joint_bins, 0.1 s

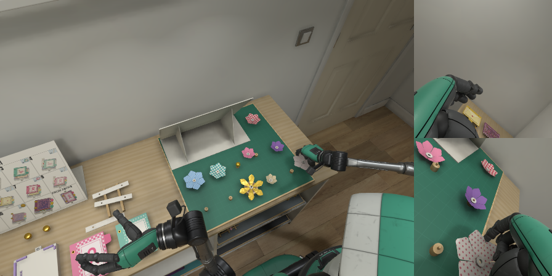R joints 66 77 -72 130 -142 65 -118, 471 -259 880, 7 -9 -99, 100 1 7, 46, tips 16 5 124, 15 88 126, 6 43 71, -10 40 62, -22 40 57. L joints 40 13 17 136 122 87 -93, 383 527 1247, 73 67 -14, 65 -74 -16, 96, tips 15 12 123, 21 -106 124, 4 -106 125, -13 -107 122, -28 -104 102. Torso joints 232. Base. Camera 141 350 1829, 54 -23 -81, -42 -91 -2

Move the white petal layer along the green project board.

128 125 128 128 126 130 129 116 128 128 128 128 128 128 128 128 128 128 128 128 128 128 128 128 128 128 128 128 128 128 255 128 128 128 128 128 128 128 128 128 128 128 128 128 128 128 128 128 128 128
